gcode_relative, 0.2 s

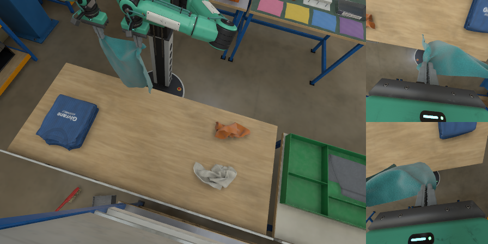R 447 -94 1413, -1 0 -100, 0 -100 0, 4. L 443 98 1418, 0 0 -100, 0 -100 0, 3. Base. Camera 1047 439 2123, -38 -4 -93, -28 96 8

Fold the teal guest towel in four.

T1 G91 G1 X0.0 Y0.0 Z0.0 A0.0 B0.0 C0.0 S5.3
T2 G91 G1 X0.0 Y0.0 Z0.0 A0.0 B0.0 C0.0 S0.0
